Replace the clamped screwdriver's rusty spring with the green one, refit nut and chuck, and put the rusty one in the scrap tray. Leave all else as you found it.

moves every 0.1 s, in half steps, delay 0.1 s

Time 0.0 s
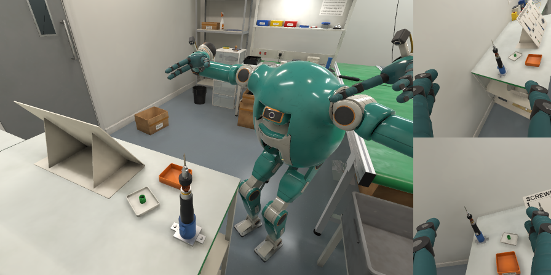C532 R482542423470512405410530533126t500425646i512574647m488574647e487566545 L582535347414540469487542590126t500575645i512426647m488426647e657568324

hold
R501492501e497502494 L501492501
R503474503499500501500e495500489 L504476502499500501500e486482494
R504454504e493490484 L506460503e479466492
R503442503499500501500e495480483 L506446503500500503500e485454495
R504444502499500501500e499474484 L504446502e493452501
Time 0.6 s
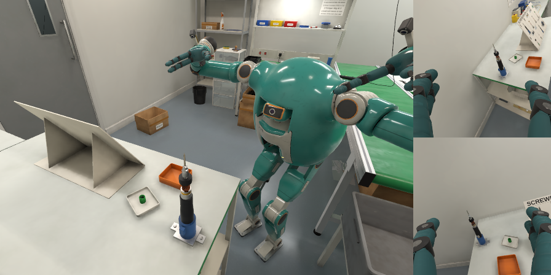C532 R483534424470511405410529532126t500425646i512574647m488574647e487565543 L583528348414539468487543589126t500575645i512426647m488426647e655563323

R503456500e506476489 L503456500499498501500e498460504
R500458500e509478489 L501460499e503462506
R496466498e512482489 L499466499501500499500e503468509
R493488496503500497500e517492492 L493482496503500497500e504482510
R492508494e513506493 L490498493502500496500e500496506
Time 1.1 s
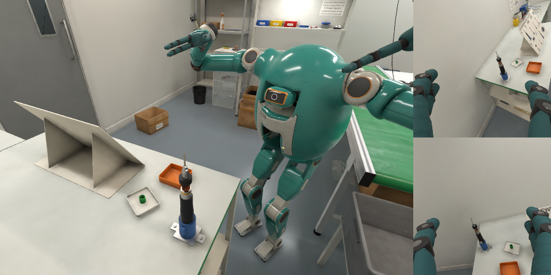C532 R483523424470511405410529532126t500425646i512574647m488574647e488559540 L583516348413539468486543589126t500575645i512426647m488426647e654552324

R493512496503500497500e504510496 L493506496
hold
hold
hold
E500541
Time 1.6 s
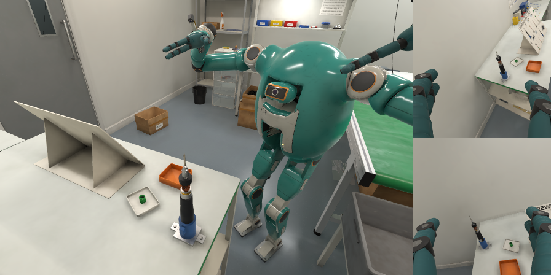C532 R482525423470513405410530532126t500425646i512574647m488574647e489560539 L582517347414540469487542590126t500575645i512426647m488426647e654552325

hold
hold
hold
R501498501
hold
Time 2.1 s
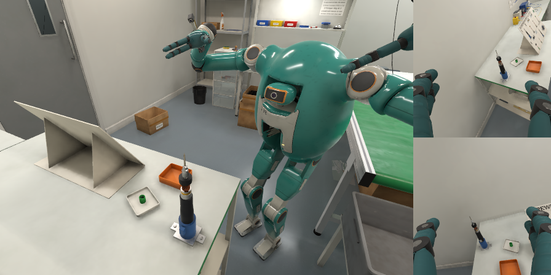C532 R482524423470513405410530532126t500425646i512574647m488574647e489560539 L582517347414540469487542590126t500575645i512426647m488426647e654552325

B501499500
B504494502
B510486504
B515478506
L491500503 B519474507
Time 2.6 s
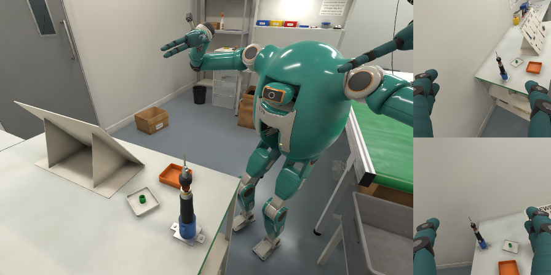C532 R479524424471513405410529532126t500425646i512574647m488574647e486560539 L579517348414540468486542590126t500575645i512426647m488426647e652552327

B519474507
B515479506
B509487504
hold
hold
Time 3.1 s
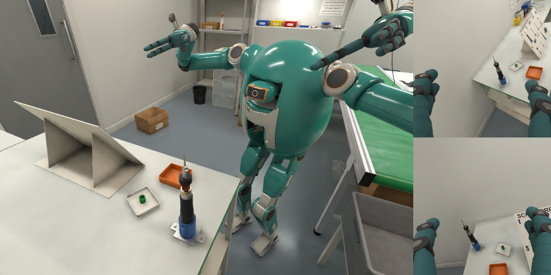C532 R465524427473513405409530530126t500425646i512574647m488574647e470560542 L567517353415540466484543589126t500575645i512426647m488426647e641552333

hold
hold
hold
hold
hold
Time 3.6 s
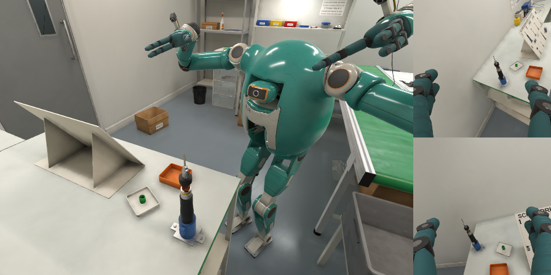C532 R466524426473513405409530530126t500425646i512574647m488574647e471560542 L568517353415540466485542589126t500575645i512426647m488426647e641552333

hold
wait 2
E500506
E500526
E500553
E500573
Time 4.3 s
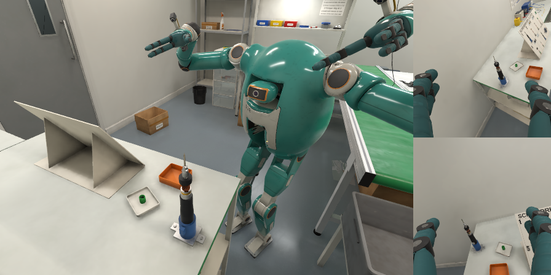C532 R467524426473513405409530530126t500425646i512574647m488574647e471560542 L569517353415540466484542589126t500575645i512426647m488426647e641552333

E500574
E500553
hold
hold
hold
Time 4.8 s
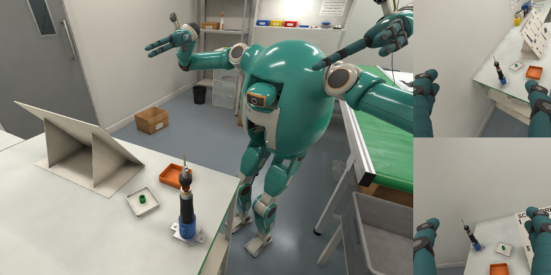C532 R467524426473513405409530530126t500425646i512574647m488574647e471560542 L569517353415540466484542589126t500575645i512426647m488426647e641552333

hold
hold
hold
L496502498506502498500t500497500i500504500m500504500
L490504495513502497500t500488500i500512500m500512500e517492507
L465514485522504491500t500488500i500512500m500512500e525486510
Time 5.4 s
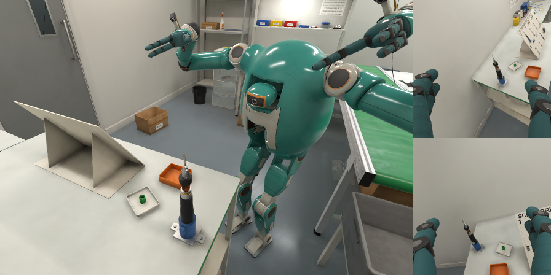C532 R467524426473513405409530530126t500425646i512574647m488574647e471560542 L568517353415542468486540591126t500573646i512428647m488428647e641552333

L439528477528504489500t500490500i500511500m500511500e517482507
L418536471528502489500t500493500i500511500m500511500
L406544469525500489500t500494500i500511500m500511500
L403542472520498490500t500494500i500511500m500511500e489450497
L407542476516496491500t500494500i500511500m500511500e487438498
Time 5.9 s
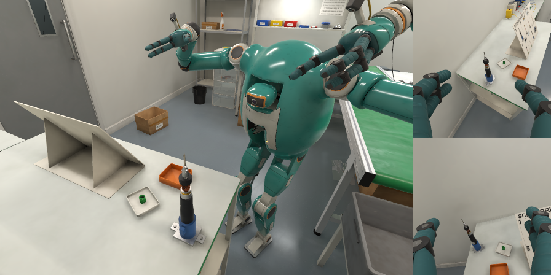C532 R467524426473513405409530530126t500425646i512574647m488574647e470560542 L549527347420557481491519598094t500558646i512447647m488447647e645545334

L423534483512496492500t500493500i500511500m500511500e494426502
L441528488509496495500t500492500i500511500m500511500e494430508
L451520490507496496500t500491500i500512500m500512500e479458497
Re501498501 L453518489507496496500t500491500i500512500m500512500e452496482
L436532488509494492500t500491500i500512500m500512500e406536460
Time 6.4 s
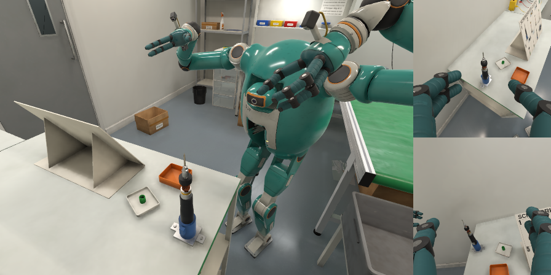C532 R467524426473512405409529530126t500425646i512574647m488574647e471559542 L531535343426565484488510599067t500547646i512463647m488463647e642528335

L418538489509490489500t500491500i500512500m500512500e373546460
L405546493509486484500t500489500i500506500m500506500
L404548497507484481500t500488500i500506500m500506500
L414554499506482476500t500488500e374506500
L428554494503478473500t500495499i500506499m500506499e390496509
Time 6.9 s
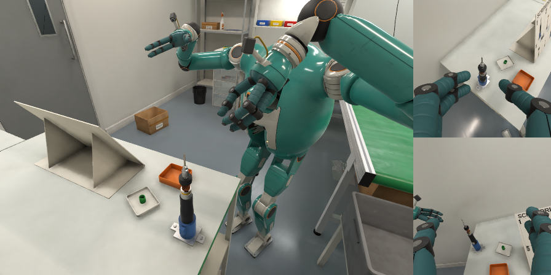C532 R467524426473513405409529530126t500425646i512574647m488574647e471559542 L508547342438576483479505598040t500532646i512475647m488475647e610537327

L451546493500480476500i500501500m500501500
L473532494500486484500t500496500
L490516495499492493500t500496500
Lt500496500i500499500m500499500
L501502499
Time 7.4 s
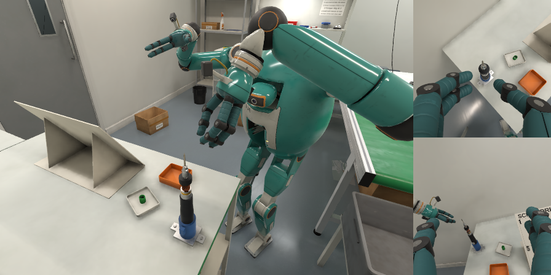C532 R467524426473513405409530530126t500425646i512574647m488574647e471560542 L499556340453585476468509594031t500525646i512478647m488478647e591537329

hold
hold
hold
L496508498
L490518495
L482534495
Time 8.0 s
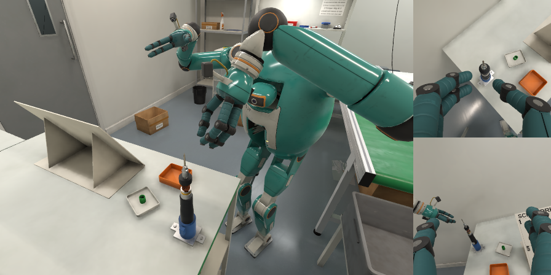C532 R467524426473513405409530530126t500425646i512574647m488574647e471560542 L499556340453585476467509594030t500525645i512477647m488477647e591537329

L473546494
L469556493
L472554490
L475550490
L478542490
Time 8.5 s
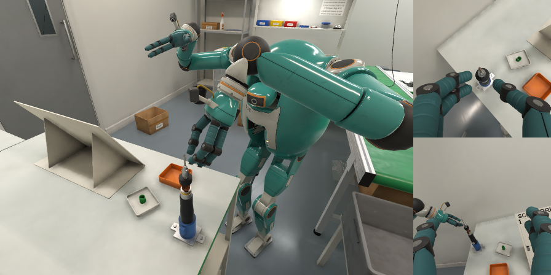C532 R467524426473513405409530530126t500425646i512574647m488574647e471560542 L492569338453585476467509594030t500524645i512477647m488477647e588543330

L482532492
L489520494
L495510497
hold
L500500500
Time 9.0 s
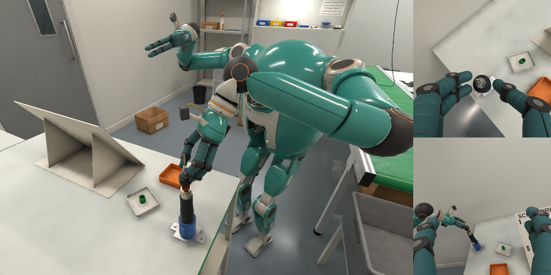C532 R467524426473513405409530530126t500425646i512574647m488574647e471560542 L488576337453585476467509594030t500524645i512477647m488477647e586547330

hold
Lt500496500i500505500m500505500
Lt500495500
Lt500495500i500505500m500505500
L500500500t500495500i500505500m500505500
Lt500495500i500505500m500505500
Lt500495500i500505500m500505500
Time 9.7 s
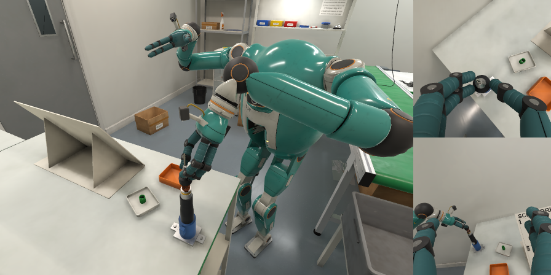C532 R467524426473513405409530530126t500425646i512574647m488574647e471560542 L488576337453585476467509594019t500519645i512482647m488482647e586547330

Lt500495500i500506500m500506500
Lt500495500i500506500m500506500
Lt500495500i500503500m500503500
Lt500497498i500503498m500503498
Lt500491495i500507496m500508496
Lt500486493i500512494m500512494
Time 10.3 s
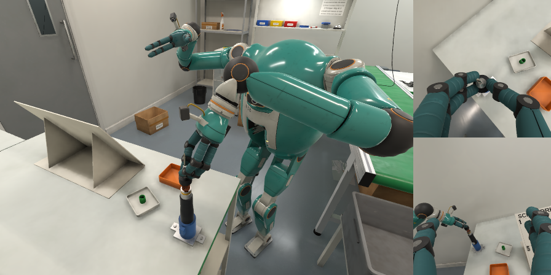C532 R467524426473513405409529530126t500425646i512574647m488574647e471560542 L488576337453585476467509594009t500513646i512488648m488487648e586547330

Li500513495
L500496500i500512495m500509496
L500492500t500492497i500508497m500505499
L500488500
L500486500t500490495i500509496m500506498
L500484500t500488494i500511495m500507497
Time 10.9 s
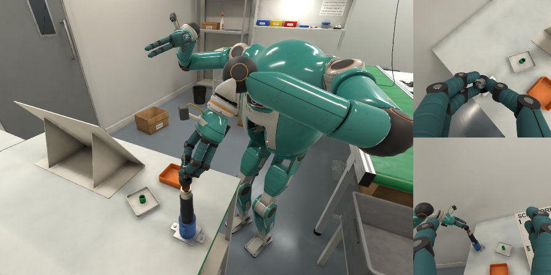C532 R467524426473513405409530530126t500425646i512574647m488574647e471560542 L488576336453585476467509594006t500512645i512489647m488490646e585547330

L500488500t500486493m500509496
Lt500487494
Lt500487494
Lm500510496
Lt500492497i500505498m500506498
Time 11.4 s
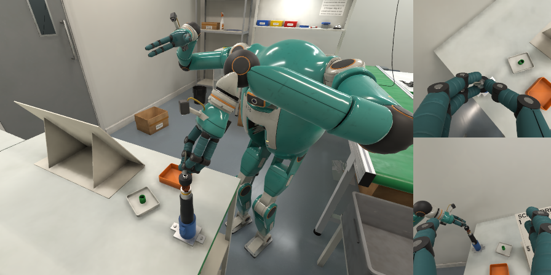C532 R467524426473513405409529530126t500425646i512574647m488574647e471559542 L488573337453585476467509594003t500511644i512491646m488490646e585545331

hold
Lt500491496i500507497m500507497
L500494500t500492497i500506498m500506498
L500482500t500493497i500504498m500505498
L498466510499498501500t500494498i500504499m500504499
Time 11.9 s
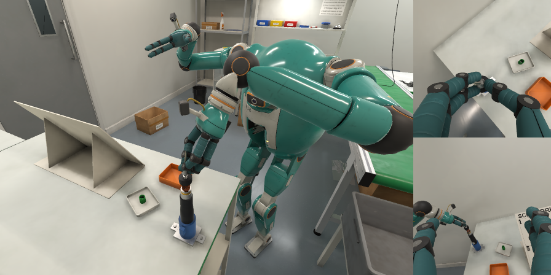C532 R467524426473513405409530530126t500425646i512574647m488574647e471560542 L488573337453585476467509594003t500511644i512491646m488490646e585545331

L496454528494492502500
L494478553493488501500i500504499
L491524575494490500500t500495498
L491566577494494500500
L495586566
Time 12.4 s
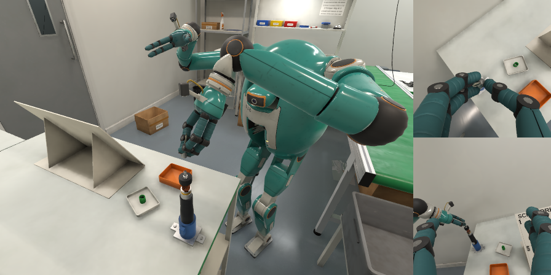C532 R467524426473513405409529530126t500425646i512574647m488574647e471560542 L487569347454583469461512591004t500511645i512490646m488490647e579543333

L499596557
L501600550
L502604544500502500500
L502606536500504500500
L504608529503506500500t500494497i500505498m500505498
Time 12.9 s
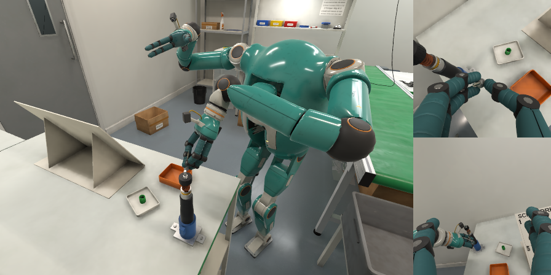C532 R467524426473513405409530530126t500425646i512574647m488574647e471560542 L487594362454583468461514591004t500511645i512490646m488490647e574556336

L507608523503508500500
L507604517504510499500
L508596512504514499500
L508576506504514499500t500493497m500506498
L507550502504512499500i500506498
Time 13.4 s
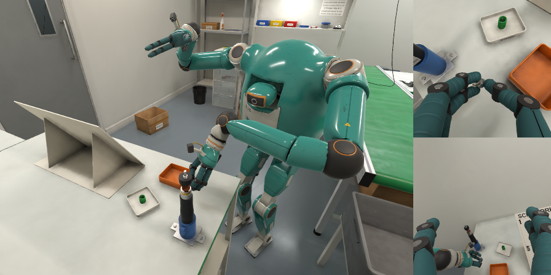C532 R467524426473513405409530530126t500425646i512574647m488574647e471559542 L489622368452584474468511594004t500511644i512490646m488490646e578571339

L503524500504510499500
L500508500
L500502500
hold
hold
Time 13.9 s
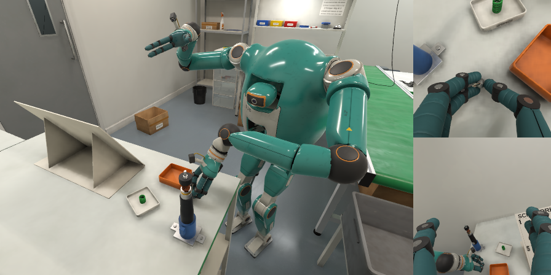C532 R467524426473513405409529530126t500425646i512574647m488574647e471560542 L489629369451585480475509596004t500511644i512491646m488490646e581573339

L500500500499500499500
L497502500498500494500
L496506501495500488500
L496508501494500484500
L499508501495500486500
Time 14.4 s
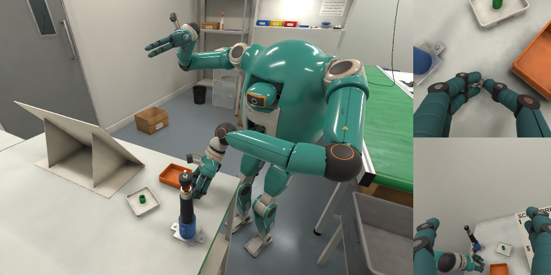C532 R467524426473513405409530530126t500425646i512574647m488574647e471560542 L489630369456587477476513596004t500511644i512491646m488490647e578573340

L499508501498500491500
L499510499
L499510501499500499500
L500500500500500500500
hold
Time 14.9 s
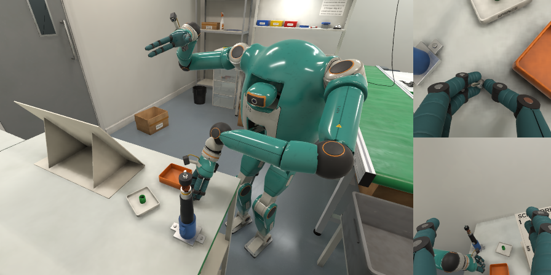C532 R467524426473513405409529530126t500425646i512574647m488574647e471559542 L489632369461589475476516596003t500511644i512491646m488490647e574572341

L500500500
hold
hold
hold
Li500505498m500506497
L500500500499500499500t500497499i500503499m500503499
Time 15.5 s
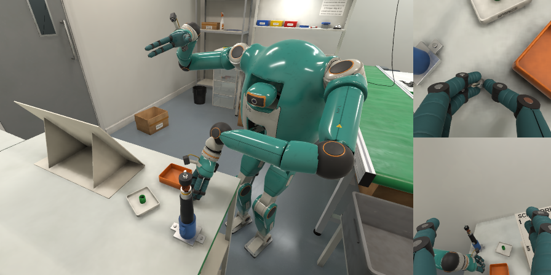C532 R467524426473513405409530530126t500425646i512574647m488574647e471560542 L489632369461589476476516596003t500511644i512491646m488490647e574572341

L500500500499502499500t500501500i500499500m500499500
Lt500502500i500498500m500498500
L500498500500502500500t500503500i500497500m500497500
L501488501500500500500t500504500i500496500m500496500
L503476503500498500500t500509500i500490500m500489500
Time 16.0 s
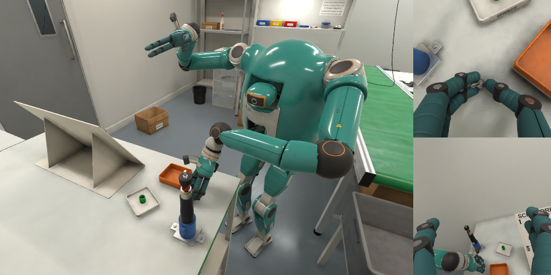C532 R467524426473513405409530530126t500425646i512574647m488574647e471560542 L489632369461589476478517596008t500513645i512489646m488488647e574572341

L507460505t500512501i500486500m500486500
L508450506501498501500m500489500
L508446506i500493500
L507446505501504499500t500503500
L504436502502526493500
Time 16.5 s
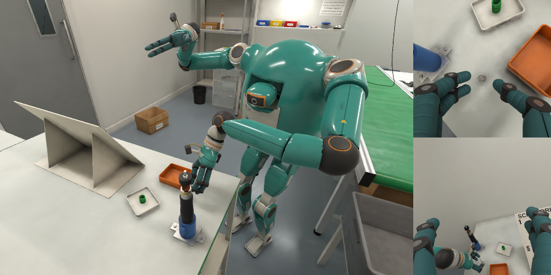C532 R467524426473513405409529530126t500425646i512574647m488574647e471560542 L491621370461589476476516596033t500525645i512475646m488475647e574567339

L503426495501550486500
L497410484502568482500
L492400473503574479500
L487396461501572480500
L486398454500568482500
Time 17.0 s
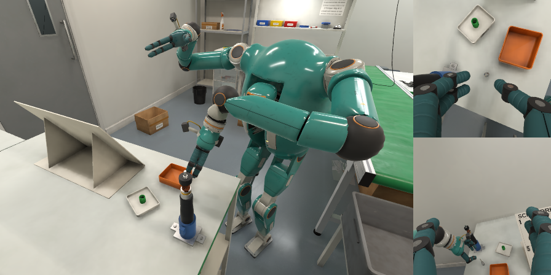C532 R467524426473513405409529530126t500425646i512574647m488574647e471560542 L491600367465594494524515596036t500527645i512474646m488474647e577551334

L486404445497564481500
L488410438495560483500
L490418429494560481500
L495428422493560480500
L499448421490560480500
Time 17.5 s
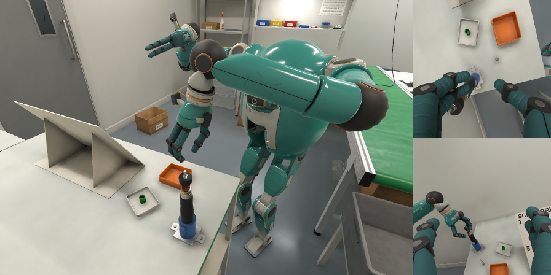C532 R467524426473513405409530530126t500425646i512574647m488574647e471560542 L487575352483598507575509565036t500527645i512474646m488474647e570535337

L500470425486560481500
L502496448484546485500
L502514475488530489500
L502514490493516495500
L500504497
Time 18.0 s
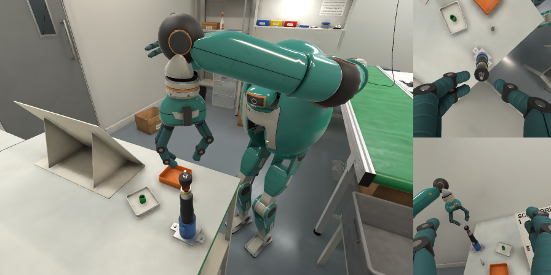C532 R467524426473513405409530530126t500425646i512574647m488574647e471560542 L487568336500600501597500525036t500527645i512474646m488474647e560528345

hold
hold
L499514499
L499528499
L500542500
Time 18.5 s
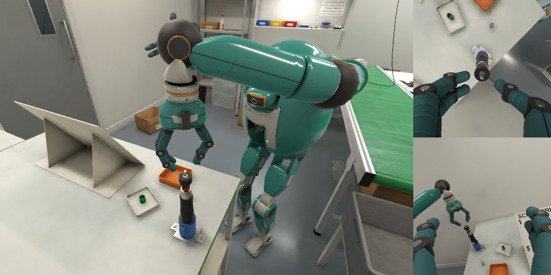C532 R467524426473513405409529530126t500425646i512574647m488574647e471559542 L487571336500600500597500523036t500527645i512474646m488474647e560528345

L500548500
L499544499
L500532500
L500516500
hold
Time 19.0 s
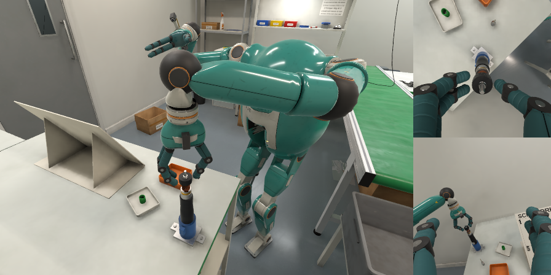C532 R467524426473513405409530530126t500425646i512574647m488574647e471560542 L487581336500600500597500523036t500527645i512474646m488474647e561534343

L500500500
hold
Lt500496500i500504500m500504500
L500500500499498499500t500495500m500505500
L500500500499496499500i500504500m500505500
L500500500500494500500t500495500i500504500m500505500
Lt500501500i500504500m500505500
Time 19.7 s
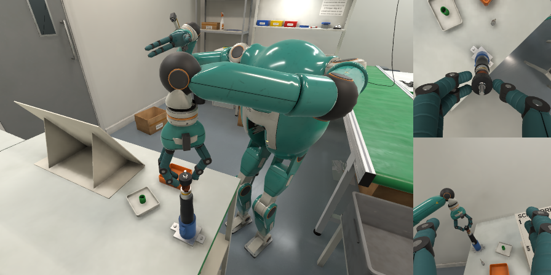C532 R467524426473513405409530530126t500425646i512574647m488574647e471560542 L487581336501600500597499525028t500523645i512478646m488478647e561534343

L500500500500494500500t500501500i500504500m500505500
L499500499500490500500i500504500m500505500
L500500500500480500500i500505500m500500499
L500500500500466500500m500499500
L500500500500438500500t500496499i500501500m500504499
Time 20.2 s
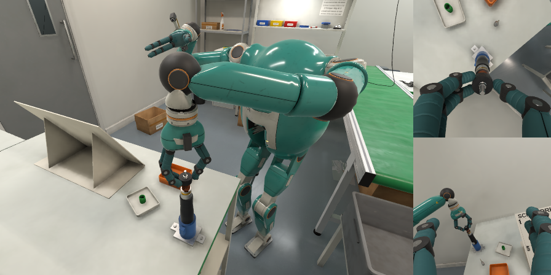C532 R466524426473513405409530530126t500425646i512574647m488574647e471560542 L487581336501600500594499534025t500524646i512482647m488482647e561534343

L500500500500408500500t500492498i500504498m500508498
L503500500500394500500
L501500501501392501500t500493498i500504498m500508498
L501498501501392501500t500493498i500505498m500509497
L501498501500392500500t500492497i500507498m500510497
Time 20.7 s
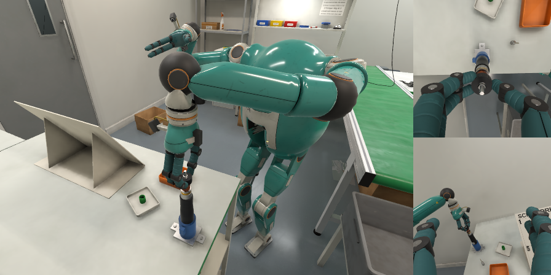C532 R466524426473513405409530530126t500425646i512574647m488574647e471560542 L487581336501600500541500591021t500521645i512484646m488482647e561534343

L501498501500392500500t500491496i500508497m500511496
L501498501500392500500
L501498501500392500500t500491497m500511496e500508500
L501498501500392500500
L500498503500392500500
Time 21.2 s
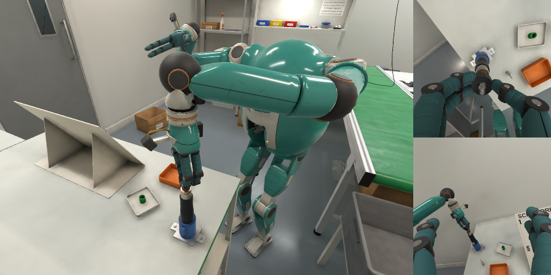C532 R467524426473513405409530530126t500425646i512574647m488574647e471560542 L487581335501600500445500584021t500521645i512484646m488482647e561535343

L500498503500392500500
L500498503500392500500
L500498503499392501500
L500498503499392501500
L500498503501390501500
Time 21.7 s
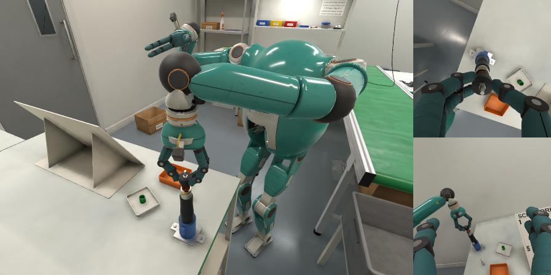C532 R467524426473513405409529530126t500425646i512574647m488574647e471560542 L488581335501600500400501498021t500521645i512484646m488483646e561536343

L500498503501390501500
L499498501500392500500
L499498501500392500500
L499498501500392500500
L499498501501392501500
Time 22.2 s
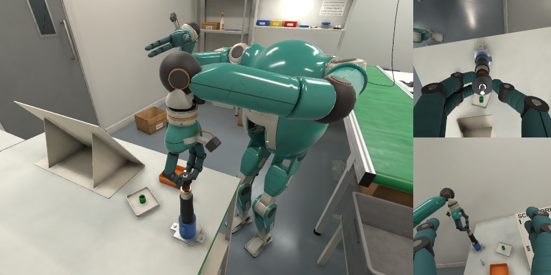C532 R467524426473513405409529530126t500425646i512574647m488574647e471560542 L488581336501600500448500414021t500521645i512484646m488483646e561536343

L499498501500392503500t500492497i500505498m500509497
L499498501499392501500t500490497i500506498
L499500501500392500500m500510497
L497500500500390500500e496508504
L499500499501390501500
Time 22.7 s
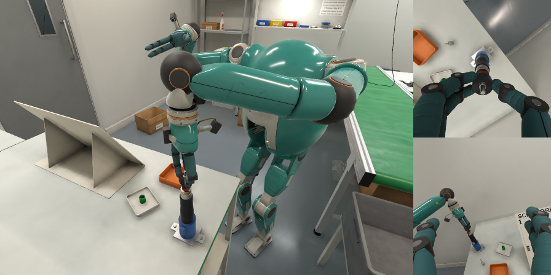C532 R467524426473513405409529530126t500425646i512574647m488574647e471560542 L487581336500600500553500415021t500522645i512485646m488483646e561537343

L500498500501392501500
L500500500500400500500
L500500500500436500500
L500500500500476500500
hold
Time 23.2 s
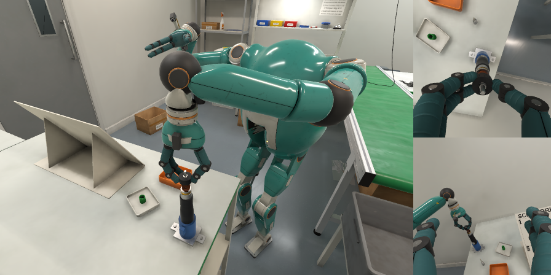C532 R467524426473513405409530530126t500425646i512574647m488574647e471560542 L487581336500600500597500476021t500522645i512485646m488483647e561538343

hold
L500500500500504500500t500495498i500503499m500505498
L501500499500510500500t500501500i500501500m500501500
L501500499500520500500t500502500i500498500m500498500
L500500500500536500500t500503500i500497500m500497500
